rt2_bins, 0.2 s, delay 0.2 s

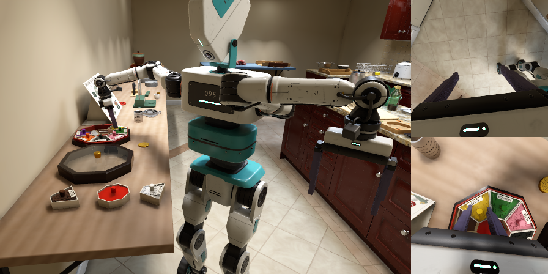R 23 -721 54, -17 11 -98, 54 84 0, 44. L 330 500 221, 0 0 -100, 0 -100 0, 128. Base. Camera 976 512 587, -78 -50 -37, -55 84 4

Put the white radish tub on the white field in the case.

0 130 130 147 128 128 128 168 128 128 128 128 128 128 0 128 128 128
